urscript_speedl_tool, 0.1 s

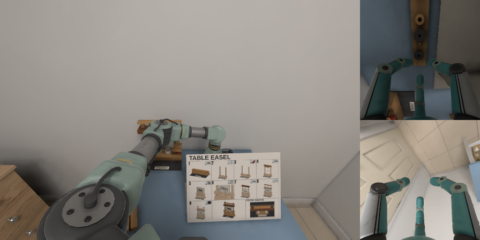R 607 297 -93, 47 87 11, -41 10 91, 51, tips 0 -33 146, 29 16 147, -29 17 146. L 176 625 519, 0 100 0, 49 0 -87, 38, tips 0 27 147, 23 -13 146, -23 -13 146. Base. Head 48 31. Camera 694, 0 51 86, 100 0 0

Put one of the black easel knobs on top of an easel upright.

speedl(in_tool([0.000, 0.000, 0.000, 0.00, 0.00, 0.00]), a=5) # right
rq_move(165) # right
set_thumb([0.000, 0.000, 0.000]) # right
set_index([0.000, 0.000, 0.000]) # right
set_middle([0.000, 0.000, 0.000]) # right
speedl(in_tool([0.006, -0.001, 0.022, 0.00, -0.01, 0.35]), a=5) # left
rq_move(186) # left
set_thumb([0.000, 0.000, 0.000]) # left
set_index([0.000, 0.000, 0.000]) # left
set_middle([0.000, 0.000, 0.000]) # left
set_base([0.000, 0.000, 0.00])
set_head([0.00, 0.00])
